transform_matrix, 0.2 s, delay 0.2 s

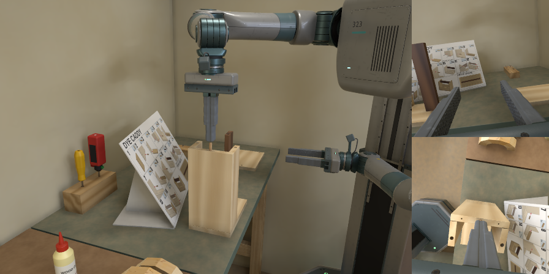R 631 -72 295, 0 0 -100, 67 -74 0, 0. L 235 -185 137, 67 -74 -1, -74 -67 0, 76. Base. Camera 1007 618 538, -44 -85 -30, -89 46 0
right matrix: 0.742 0.670 0.001 0.631 0.670 -0.742 0.004 -0.072 0.003 -0.002 -1.000 0.295; gripper: 0.000
left matrix: 0.008 -0.740 0.673 0.235 -0.006 -0.673 -0.740 -0.185 1.000 0.002 -0.009 0.137; gripper: 0.076
base: 0.000 0.000 0.000

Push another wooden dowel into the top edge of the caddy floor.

right matrix: 0.742 0.671 0.002 0.630 0.671 -0.742 0.003 -0.073 0.003 -0.001 -1.000 0.275
left matrix: 0.007 -0.740 0.673 0.235 -0.006 -0.673 -0.740 -0.185 1.000 0.001 -0.009 0.136
